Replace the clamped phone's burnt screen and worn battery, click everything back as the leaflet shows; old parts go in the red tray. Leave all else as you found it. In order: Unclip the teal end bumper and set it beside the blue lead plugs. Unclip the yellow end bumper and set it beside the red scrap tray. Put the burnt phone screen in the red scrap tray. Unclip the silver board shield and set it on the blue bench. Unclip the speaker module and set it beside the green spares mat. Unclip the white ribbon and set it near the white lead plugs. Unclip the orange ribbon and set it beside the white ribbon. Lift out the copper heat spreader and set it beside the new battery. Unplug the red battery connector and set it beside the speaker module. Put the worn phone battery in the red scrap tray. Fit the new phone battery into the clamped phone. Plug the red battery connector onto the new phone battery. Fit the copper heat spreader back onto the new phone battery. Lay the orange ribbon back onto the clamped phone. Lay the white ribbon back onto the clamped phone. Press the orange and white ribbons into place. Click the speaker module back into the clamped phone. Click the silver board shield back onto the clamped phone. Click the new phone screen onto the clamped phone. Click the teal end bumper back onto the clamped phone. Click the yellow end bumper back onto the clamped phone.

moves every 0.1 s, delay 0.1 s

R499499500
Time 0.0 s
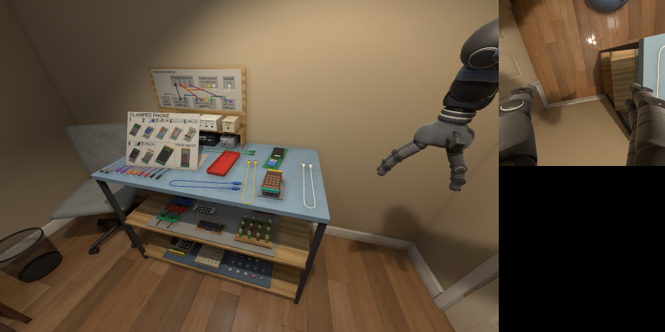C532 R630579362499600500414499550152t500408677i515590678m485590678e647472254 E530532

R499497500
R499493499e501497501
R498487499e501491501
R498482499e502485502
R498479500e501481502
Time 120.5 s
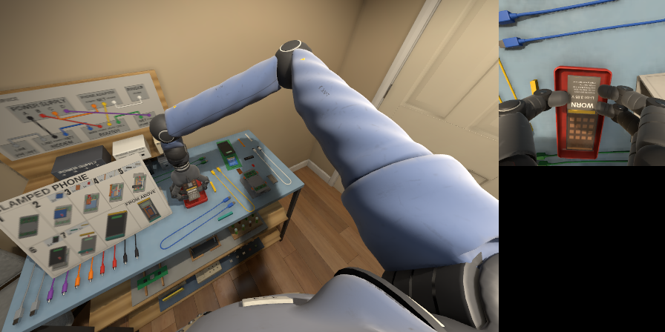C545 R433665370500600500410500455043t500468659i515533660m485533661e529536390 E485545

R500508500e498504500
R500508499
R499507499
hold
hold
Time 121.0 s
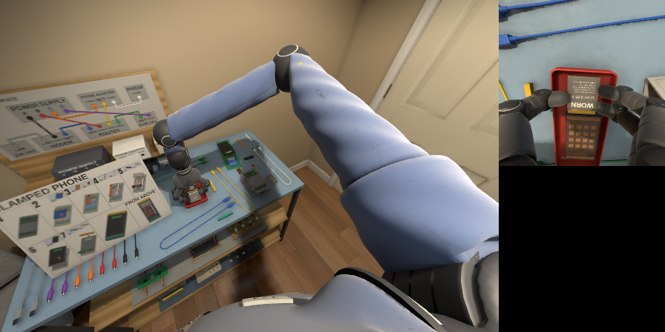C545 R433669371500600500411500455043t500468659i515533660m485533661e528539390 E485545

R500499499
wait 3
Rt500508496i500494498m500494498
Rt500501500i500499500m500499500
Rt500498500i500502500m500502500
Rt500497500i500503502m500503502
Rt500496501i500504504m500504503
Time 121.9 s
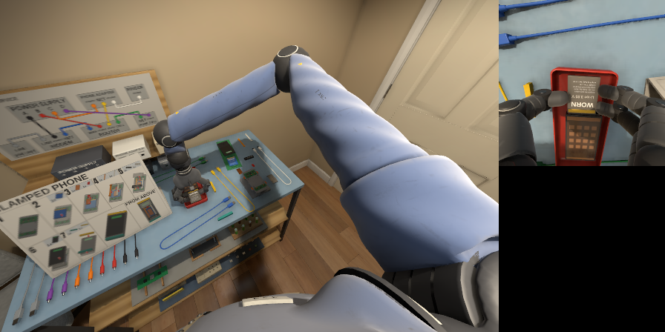C545 R433669371500600500411500455044t500467659i515534661m485534661e528539390 E485545

Rt500496502i500501501m500502501
hold
Rm500499499
Rt500499500
hold
R499495499
R499488499
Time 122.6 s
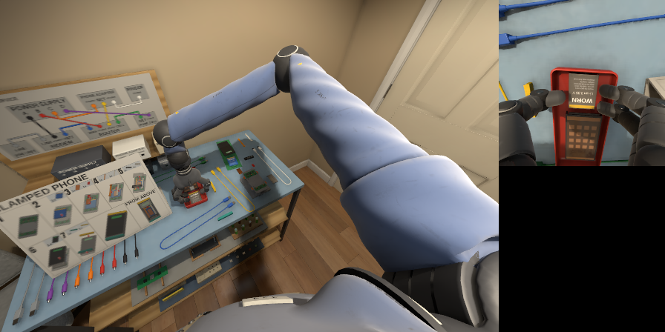C545 R433669371500600500411500455050t500463660i515536662m485536662e528539390 E485545

R502477502
R506467508
R513467520
R521477533499502499500e527484501
R528489543499503499500e532491502
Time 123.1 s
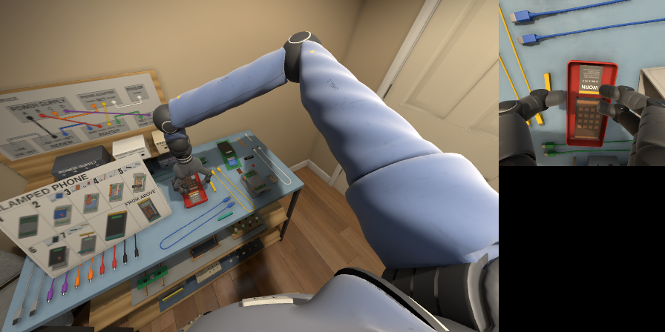C545 R437657377500600500410500455051t500463660i515536662m485536662e534532390 E485545

R530495546500503500500e533496502
R531498547
R531499547501502499500
R531499546500503499500
R530498546500503500500e524501500
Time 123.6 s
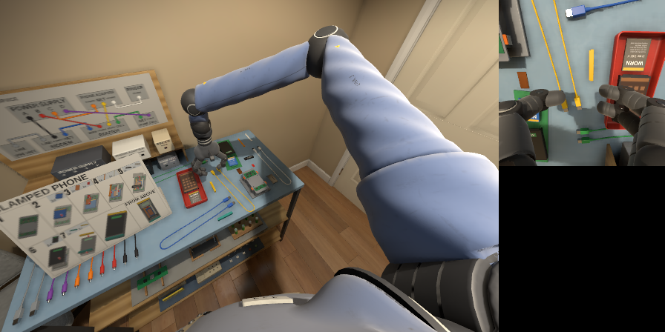C545 R453655401500600500409500460051t500463660i515536662m485536662e550529390 E485545

R530499546501503500500e522499499
R531499546
R529503544501502499500
R527510541
R520518530501502500500
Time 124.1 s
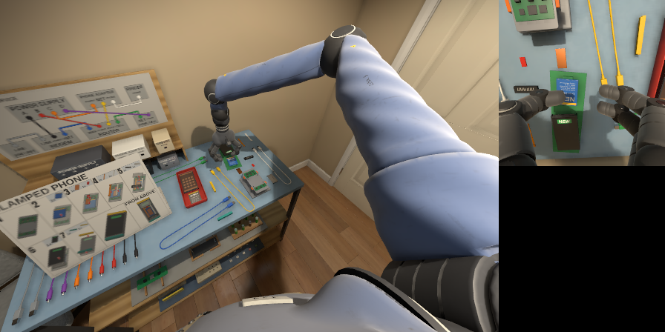C545 R469656425500600499407500464051t500463660i515536662m485536662e562529390 E485545

R510522516
R503518505
R500508500
hold
hold
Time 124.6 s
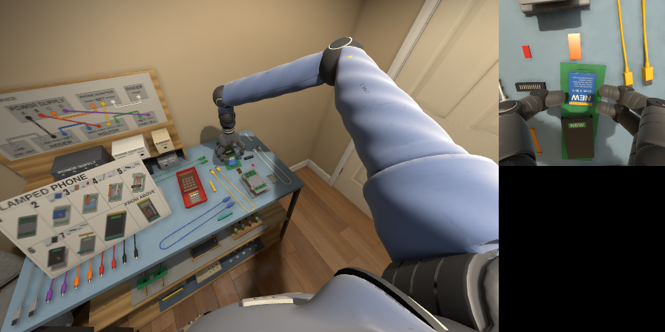C546 R473664431500600500406500465051t500463660i515536662m485536662e564535390 E485545

hold
R500505499e496503501
R501512499
R500512499
R500509499500500500500
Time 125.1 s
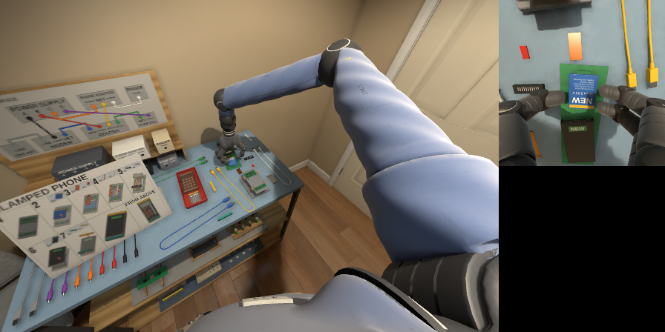C545 R474668431500600500406500465051t500463660i515536662m485536662e563536391 E485545

R500506499
R500506498
R499504498
hold
hold
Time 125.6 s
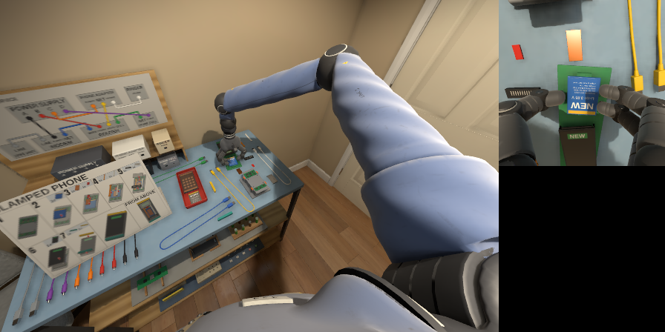C545 R474672431500600500406500465051t500463660i515536662m485536662e563539391 E485545

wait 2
Rt500505498i500496498m500496498
Rt500507499i500495499m500494499
Rt500503499i500498499m500498499
Rt500501498i500499498m500499498
Rt500503498i500498498m500498498
Rt500506498i500494498m500494498
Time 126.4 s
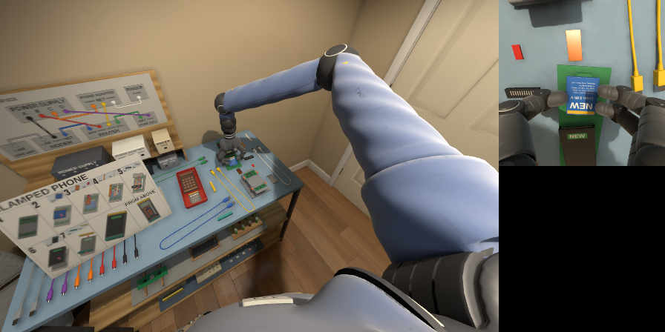C545 R474671431500600500406500465043t500467659i515532660m485533660e563539391 E485545

hold
Rt500507498
R500498499i500494499
R500495499t500509497i500493498m500493498
R500490499
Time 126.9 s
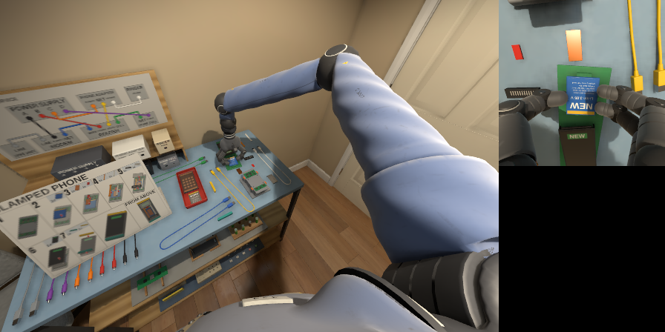C545 R474671431500600500406500465043t500467659i515532660m485532660e563539391 E485545

R499485499
R499484499t500510496i500492497m500492497
R499489499
hold
Rt500511495i500491497m500491497
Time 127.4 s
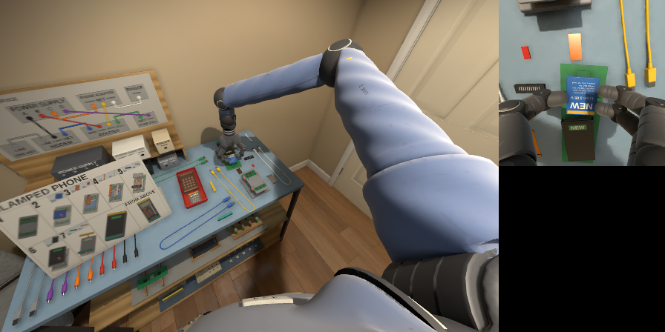C545 R474666431500600500406500465043t500467659i515532660m485532660e564536391 E485545

hold
R500496499t500512495i500490497m500490497
R500489498
R502480495t500513494i500489496m500489496
R509473486500499500500e513483496
